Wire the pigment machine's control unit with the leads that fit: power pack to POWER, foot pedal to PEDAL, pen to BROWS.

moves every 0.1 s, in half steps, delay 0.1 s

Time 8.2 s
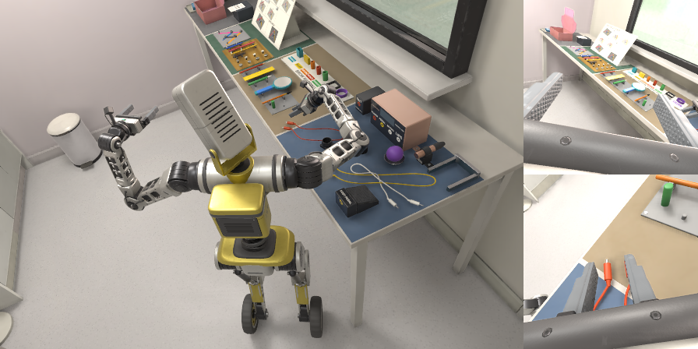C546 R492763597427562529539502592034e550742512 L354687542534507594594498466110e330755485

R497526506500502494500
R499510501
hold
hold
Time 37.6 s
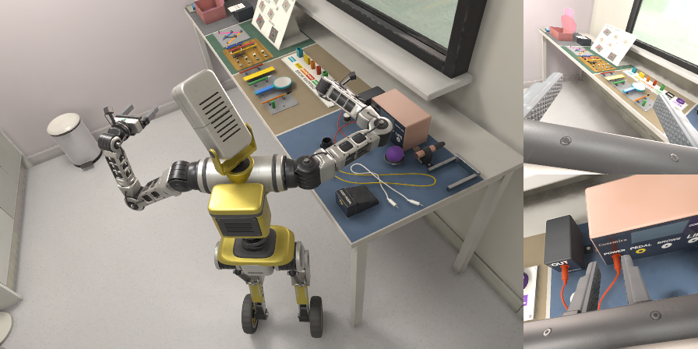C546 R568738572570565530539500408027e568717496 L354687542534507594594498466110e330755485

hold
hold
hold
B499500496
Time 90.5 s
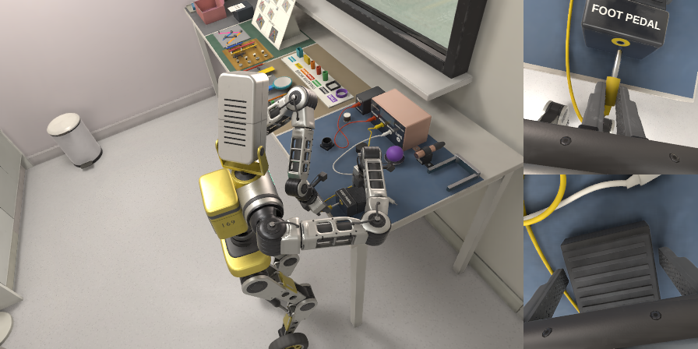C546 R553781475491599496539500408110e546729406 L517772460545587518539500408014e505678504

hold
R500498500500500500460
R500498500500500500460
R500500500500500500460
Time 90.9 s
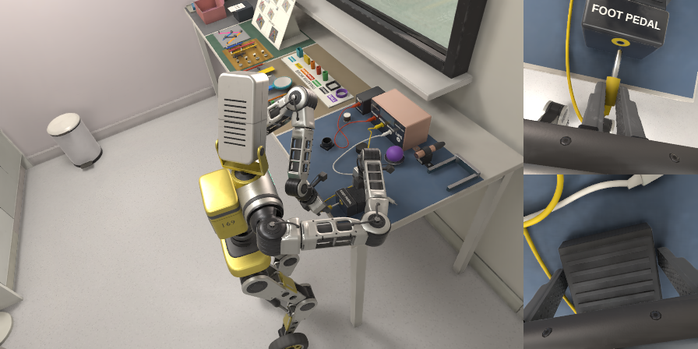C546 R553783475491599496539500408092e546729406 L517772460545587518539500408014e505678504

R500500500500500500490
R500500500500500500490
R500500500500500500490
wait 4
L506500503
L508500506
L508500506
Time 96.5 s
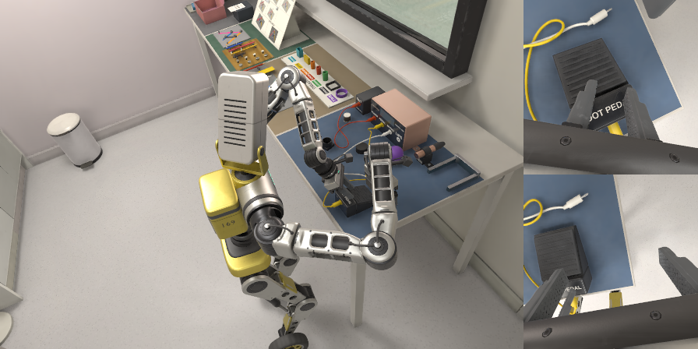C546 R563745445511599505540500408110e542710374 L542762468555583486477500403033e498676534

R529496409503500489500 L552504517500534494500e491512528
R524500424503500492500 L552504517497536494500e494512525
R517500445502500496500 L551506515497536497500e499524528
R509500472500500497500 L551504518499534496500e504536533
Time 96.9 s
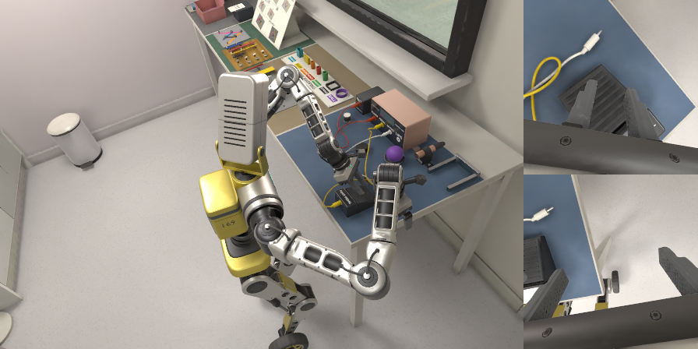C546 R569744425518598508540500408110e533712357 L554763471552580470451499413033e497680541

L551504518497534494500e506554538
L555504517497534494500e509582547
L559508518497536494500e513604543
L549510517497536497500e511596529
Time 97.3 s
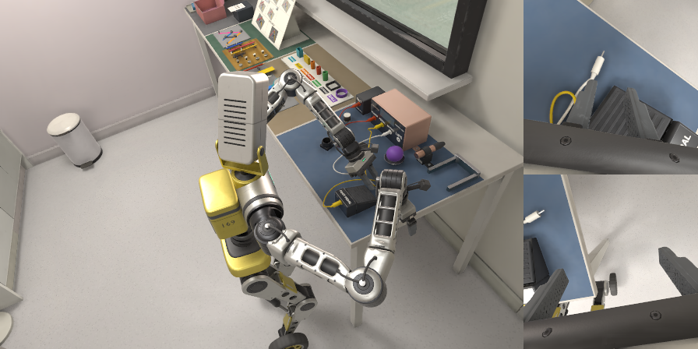C546 R570744422520598509540500408110e531712355 L566764475545578456431500428033e498692550

R500500500 L531512509497536497500
L517518498496530496500
L507526490497520497500
L503522492500510497500
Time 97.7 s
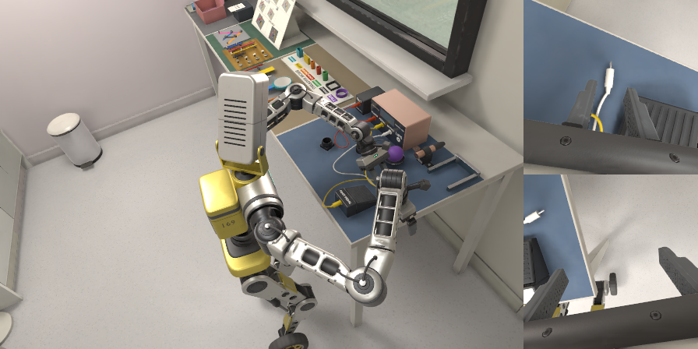C546 R570744422520598508540500408110e531712355 L573767477534576444415499448033e501710553

L502510496
hold
L499502499
hold
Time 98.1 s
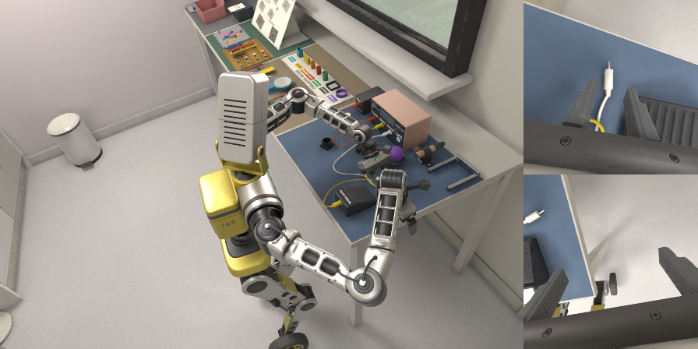C546 R570744422520598508540500408110e531712355 L574770476532575443413500451033e502713552

hold
L504516490500500500496
L512534480
L512542478500502500500
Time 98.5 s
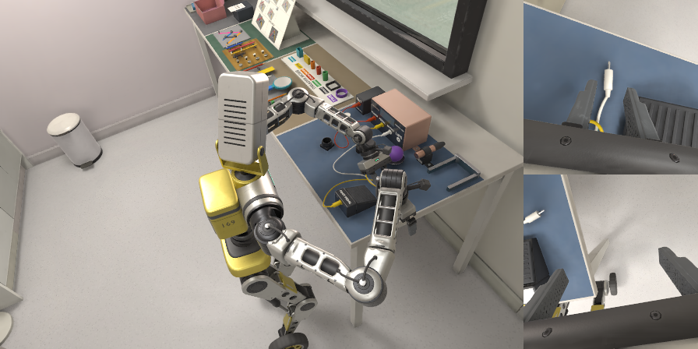C546 R570744422520598508540500408110e531712355 L574771475532575443413500451029e502714551

L510540479
L510534482500500500500
L509528486
L506518492
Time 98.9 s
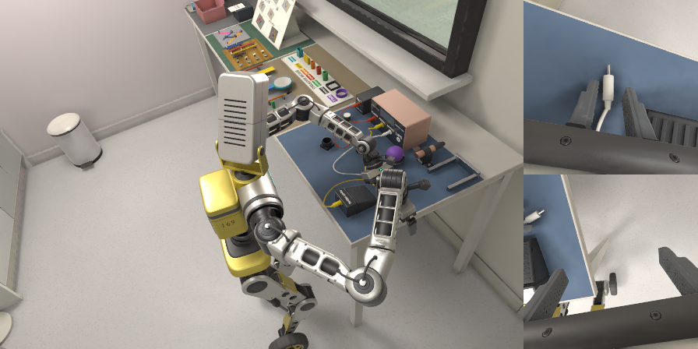C546 R570744422520598508540500408110e531712355 L577780470531575442412500452029e506720546

hold
hold
L499500499500500500470
hold
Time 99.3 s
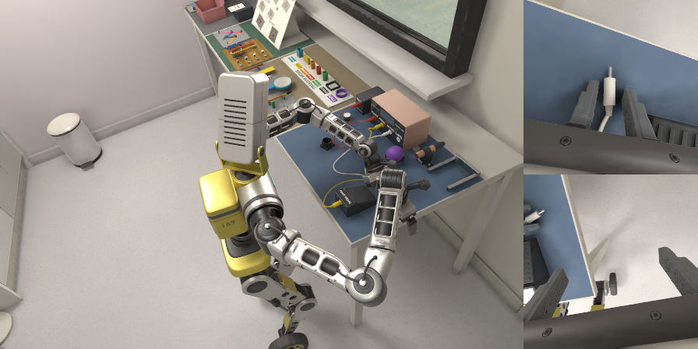C546 R570744422520598508540500408110e531712355 L577782469531575442412500452029e506721545

hold
L500500500
hold
hold
L497478506500498500500
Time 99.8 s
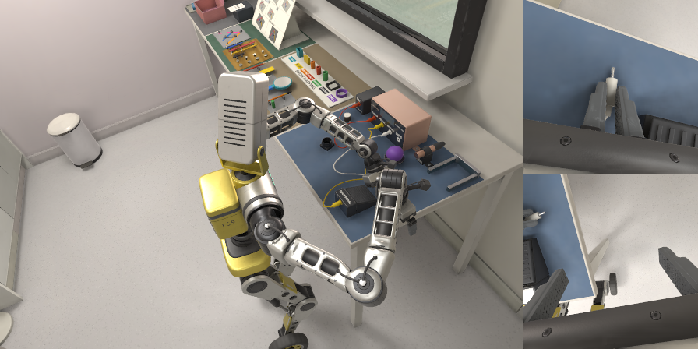C546 R570744422520598508540500408110e531712355 L577783469531575442412500452011e507721545

L496456510500496500500
L498450513500484500500
L500456514500470500500
L504462516500464500500
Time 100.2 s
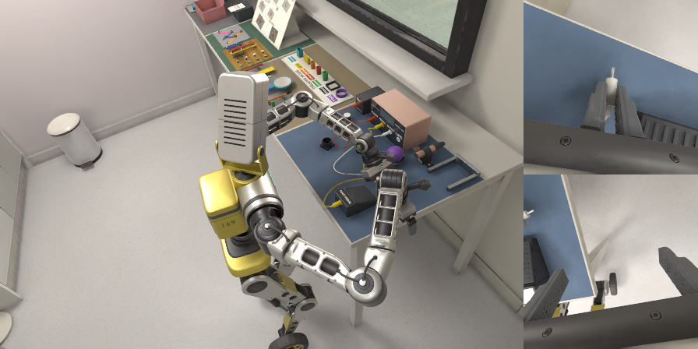C546 R570744422520598508540500408110e531712355 L577774471537575446417500444011e505715547

L508468520500464500500e493428490
L514474526499464501500e493436487
L520476533499464501500e493444484
L527478540500464500500e495454483
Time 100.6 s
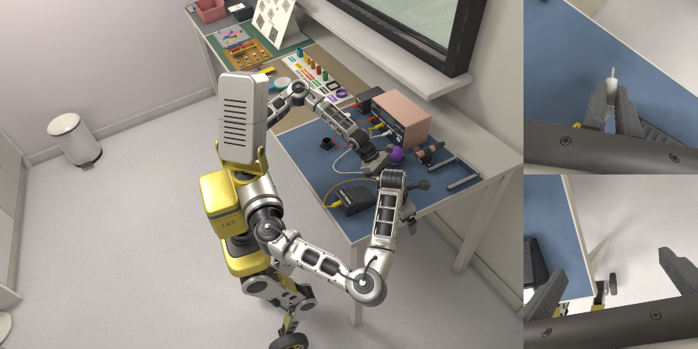C546 R570744422520598508540500408110e531712355 L579768476549575456433500426011e503700546

L532480545500464500500e497468486
L532484545500464500500e499484493
L530488543500464500500e502498496
L530490543500464500500e503498492
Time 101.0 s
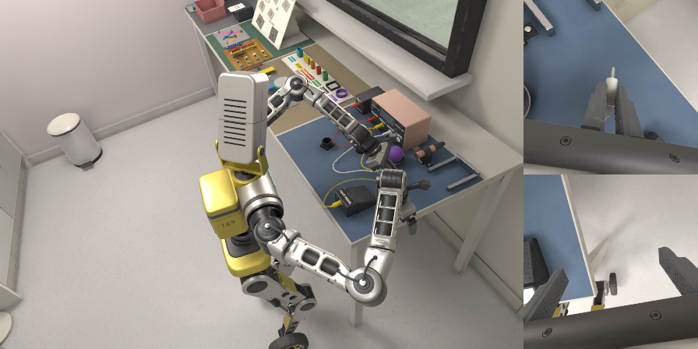C546 R570744422520598508540500408110e531712355 L586763486560575472458500409011e502693544

L530492543500464500500e505494487
L529496542500464500500
L527498543500464500500
L531500547500464500500
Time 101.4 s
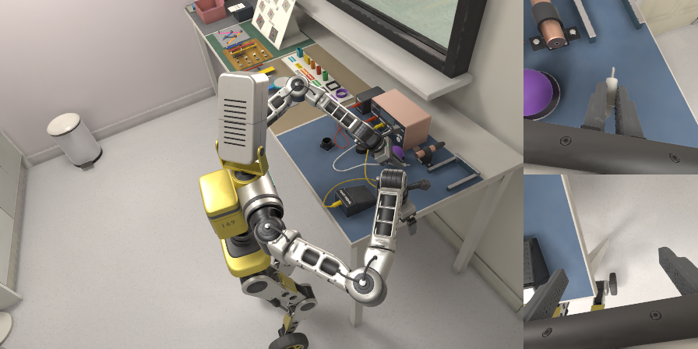C546 R570744422520598508540500408110e531712355 L592762496565575490485499401011e503692541

L533504549500464500500e514524492
L529508545501464499500e516528490
L523512539501464499500e516518479
L518518524500464500500
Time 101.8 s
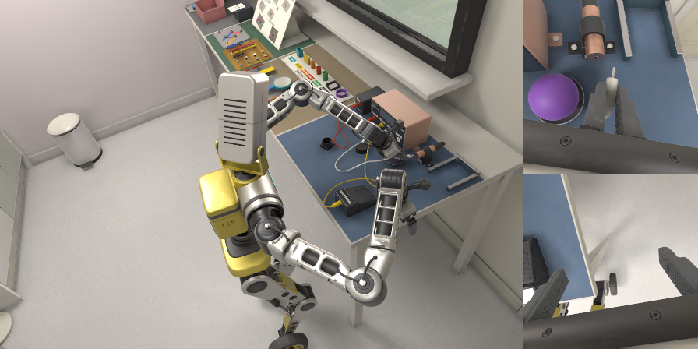C546 R570744422520598508540500408110e531712355 L599763506566575508513500401012e506696539

L512526516500466500500
L510534510500478500500
L511536506500492500500
L506524503500498500500
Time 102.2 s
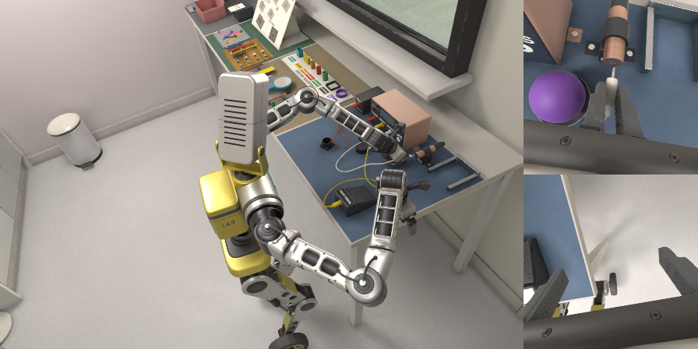C546 R570744422520598508540500408110e531712355 L602769509562575521533500406012e510700533

L503510500
hold
L500500500
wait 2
L504500502500496500500
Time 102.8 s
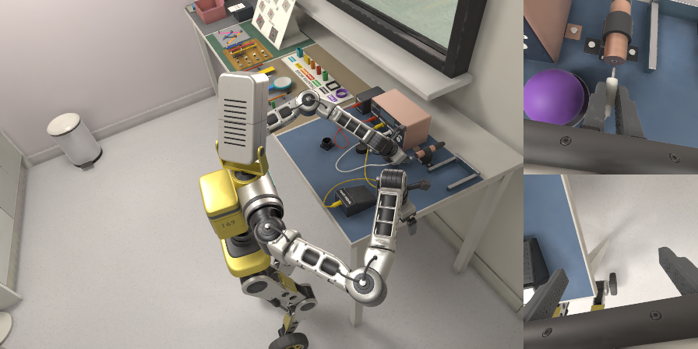C546 R570744422520598508540500408110e531712355 L603772509562575522533500406012e511703532

L507500502500494500500
L506500500500496500500
L504498502
L504500502
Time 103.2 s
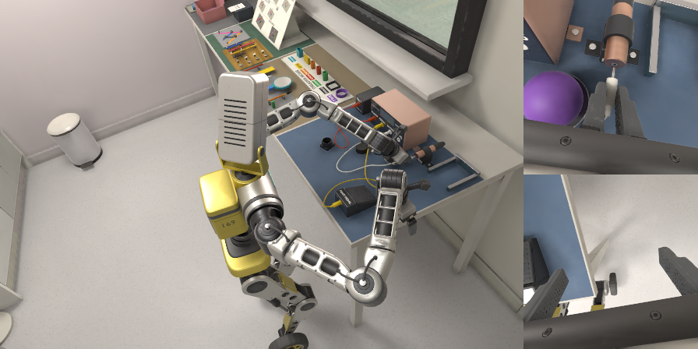C546 R570744422520598508540500408110e531712355 L604772510562575524536500407012e512703530

L504500502
L506500503
L506500503
L504500502
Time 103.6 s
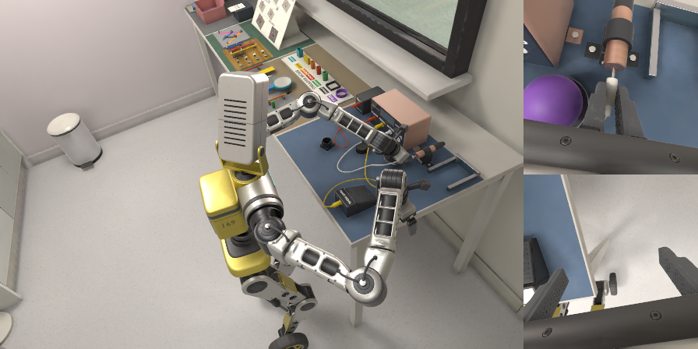C546 R570744422520598508540500408110e531712355 L605771510562575524536500407012e512704530

L503500500
hold
hold
L508500503
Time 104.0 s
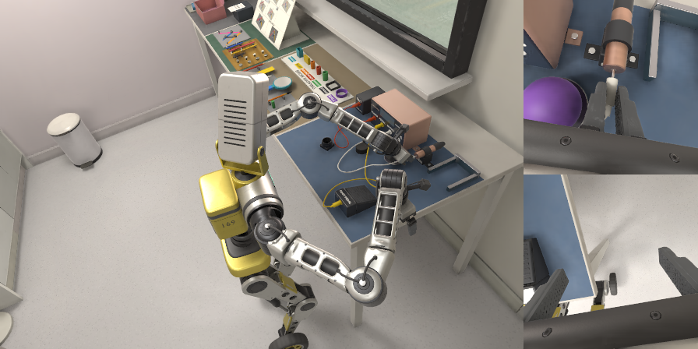C546 R570744422520598508540500408110e531712355 L605771510562575523536500407012e512704530

L515500507
L520500509
L522500509
L524500510
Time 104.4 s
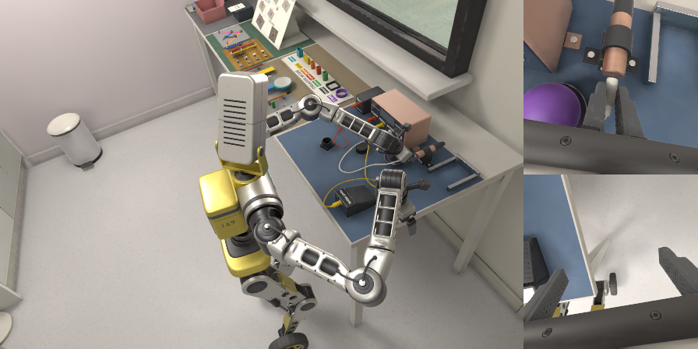C546 R570744422520598509540500408110e531712355 L607771511561576523536500407012e513706529

L528500512
L524500510
L521500510
hold
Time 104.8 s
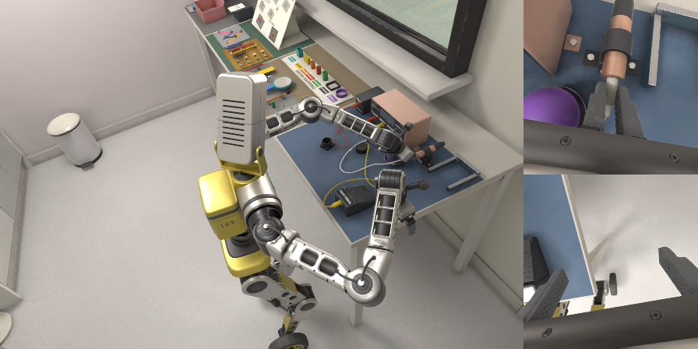C546 R569743422520598509540500408110e531712355 L608771512560576524536500407012e513708527

hold
L511500506
L504500502
L500500500
L496500498
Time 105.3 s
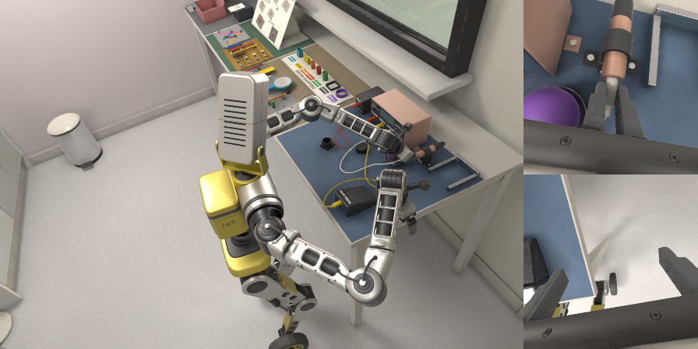C546 R570744422520598508540500408110e531712355 L608772512561576524536500407012e513707528

hold
hold
L497500497500500500513
hold
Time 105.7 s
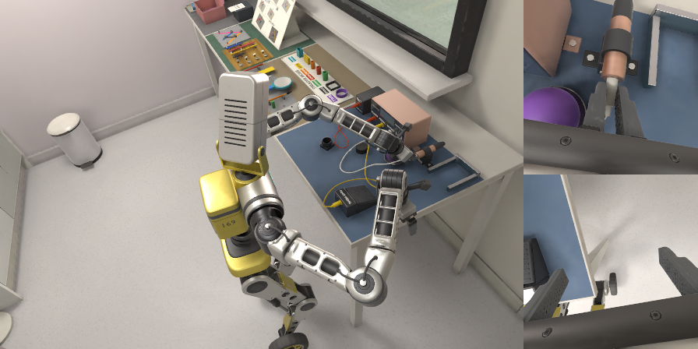C546 R570744422520598508540500408110e531712355 L608772512562575523536499407018e513706529

hold
hold
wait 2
L492476497
L483450494
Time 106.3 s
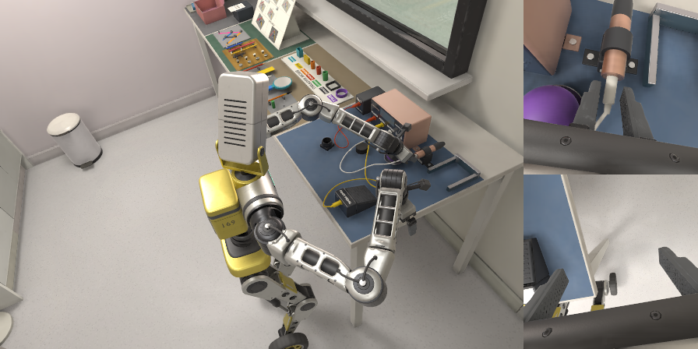C546 R570744422520598508540500408110e531712355 L608772511562575523536500407025e513706529

L472424491e483440514
L465412486
L462406484
L461410485
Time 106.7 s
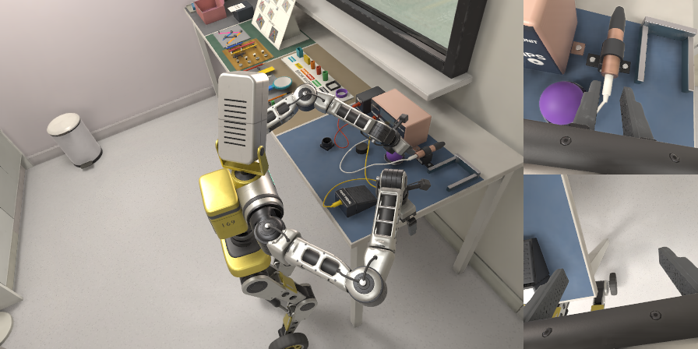C546 R570744422520598509540500408110e531712355 L603759510562575524536500407025e509694532

L466426488
L476446490
L489474494
hold
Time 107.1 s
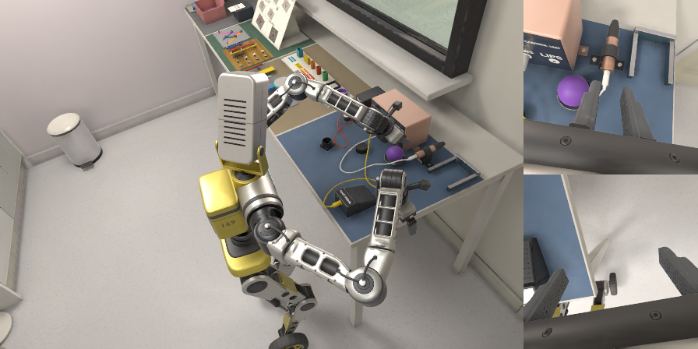C546 R570744422520598508540500408110e531712355 L595740506562575523536499407025e503684534

hold
L500500500
hold
hold
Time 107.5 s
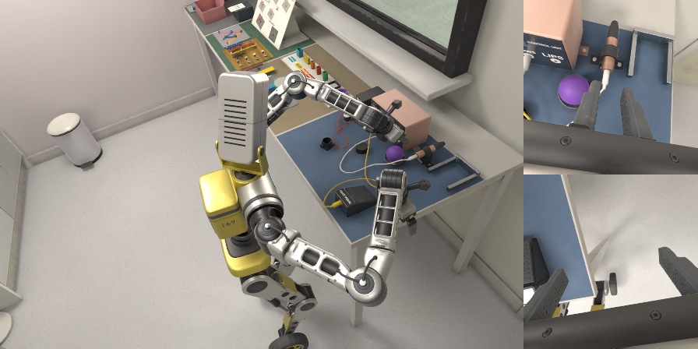C546 R570744422520598508540500408110e531712355 L594739506562575523536500407025e503684535

hold
hold
hold
hold
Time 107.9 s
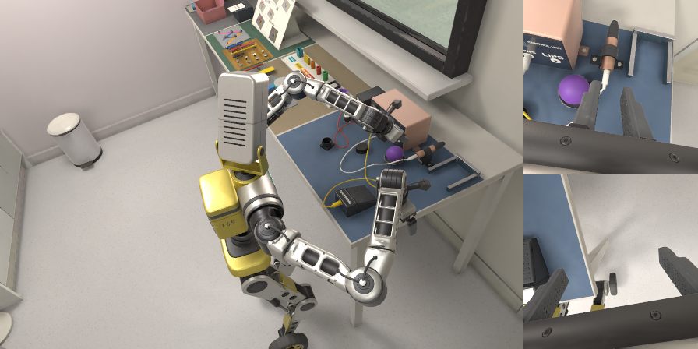C546 R570744422520598508540500408110e531712355 L594739506562575523536500407025e503684535

done
